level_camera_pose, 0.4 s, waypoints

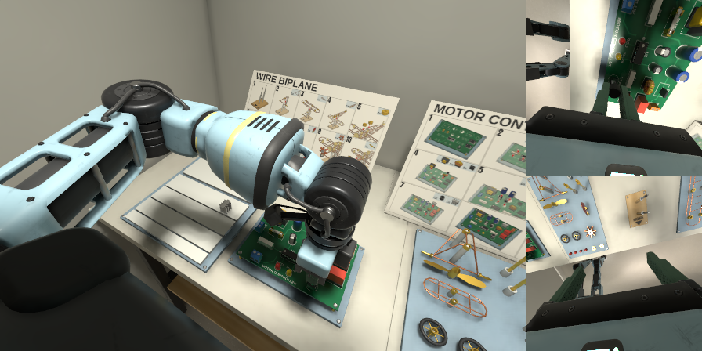R 490 166 -18, 0 100 0, 85 0 -52, 110. L 96 424 216, 0 100 0, 51 -1 86, 19. Base. Head 31 41. Camera 490, 0 66 75, 100 0 0
R623541246500600500585500448110 L524606304500600500551499586019 B500500500 E500500

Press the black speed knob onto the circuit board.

R622541246 L524608304500600500551500586009
